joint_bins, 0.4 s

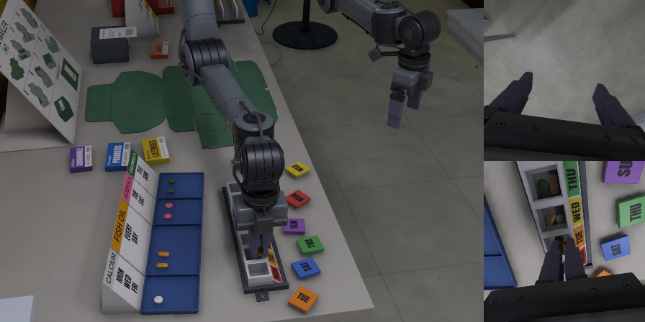R joints 13 9 31 76 13 -92 -1, 439 -517 845, 0 0 -100, 68 73 0, 10. L joints 22 -10 -35 78 22 -102 14, 493 -17 929, 0 0 -100, 0 100 0, 94. Torso joints 549. Base. Camera 925 -1209 1669, -49 64 -59, 80 61 0

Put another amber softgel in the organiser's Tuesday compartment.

128 128 128 128 129 128 129 68 128 128 128 128 128 128 128 255 128 128 128 128
